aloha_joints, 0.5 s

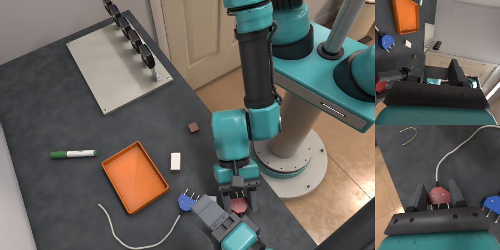R joints -27 49 114 -13 -21 163, 631 92 49, 51 59 -62, 77 -63 3, 47. L joints -2 52 64 61 81 153, 722 62 188, -10 -98 -17, -8 -17 98, 50. Camera 810 152 720, -34 -39 -86, -67 74 -7
[-0.029, 0.916, 1.111, 1.064, 1.416, 2.679, 0.53, -0.465, 0.848, 1.994, -0.226, -0.367, 2.840, 0.50]

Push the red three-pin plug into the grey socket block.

[-0.030, 0.881, 1.179, 1.069, 1.400, 2.649, 0.42, -0.408, 0.784, 2.122, -0.354, -0.641, 2.601, 0.40]
